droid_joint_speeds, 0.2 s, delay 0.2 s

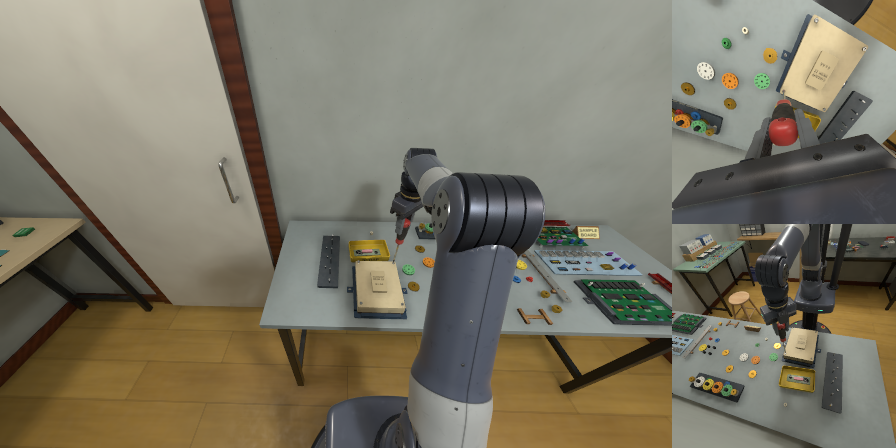R joints 6 36 63 0 81 134, 576 -53 1033, 1 0 -100, -64 77 -1, 32. Torso joints 469. Base. Camera 27 155 1504, 77 1 -64, 2 -100 0

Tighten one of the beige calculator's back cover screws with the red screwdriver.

[0.02, 0.01, -0.02, 0.02, 0.01, -2.21, 0.79, 0.000, 0.000, 0.000, 0.00]
